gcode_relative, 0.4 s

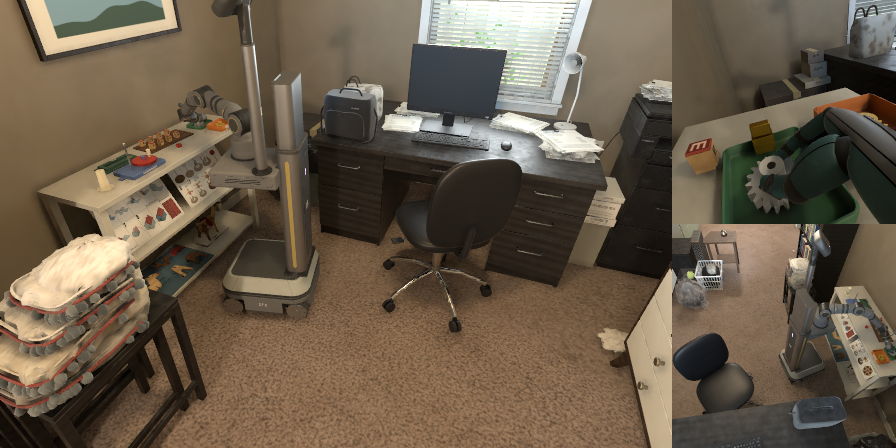R 511 -490 831, 51 -61 -60, -77 -64 0, 10, tips 13 22 105, 13 53 106, 6 37 58. Base. Camera -591 1682 1644, 11 -82 -56, -99 -13 0

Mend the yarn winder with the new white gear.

G91 G1 X0.7 Y5.6 Z52.0 A0.0 B0.0 C1.8 S0.0
M100 (thumb) 0.9 -1.0 0.8
M100 (middle) 0.1 0.1 -3.1
